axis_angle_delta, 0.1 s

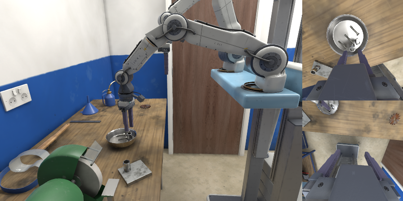R 628 -89 1220, 0 0 -100, 0 -100 0, 80. L 808 94 987, 0 0 -100, -31 -95 0, 34. Camera 602 857 1379, 11 -94 -32, -99 -10 -5

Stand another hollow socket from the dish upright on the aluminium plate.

right position: 0.0 0.0 0.0
left position: 0.0 0.0 -1.7; rotation: -0.37 0.71 -0.61 0.1
